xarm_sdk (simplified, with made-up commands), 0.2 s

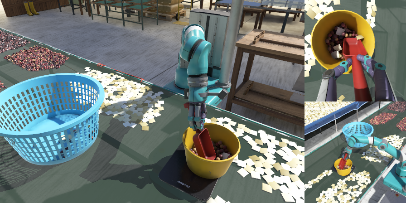R 544 323 160, 27 29 -92, 96 5 29, 11, tips 0 -12 121, 10 10 122, -10 16 122. Camera 1053 545 608, -65 -52 -55, -62 79 -2
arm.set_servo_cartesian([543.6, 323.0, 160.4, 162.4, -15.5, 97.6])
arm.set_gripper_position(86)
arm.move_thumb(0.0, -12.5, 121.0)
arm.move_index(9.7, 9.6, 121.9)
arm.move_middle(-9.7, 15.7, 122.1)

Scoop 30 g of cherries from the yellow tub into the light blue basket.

arm.set_servo_cartesian([558.9, 304.2, 161.0, 163.8, -29.0, 99.1])
arm.set_gripper_position(0)
arm.move_thumb(0.0, 11.5, 108.0)
arm.move_index(9.7, -1.4, 116.9)
arm.move_middle(-9.7, -12.3, 107.1)
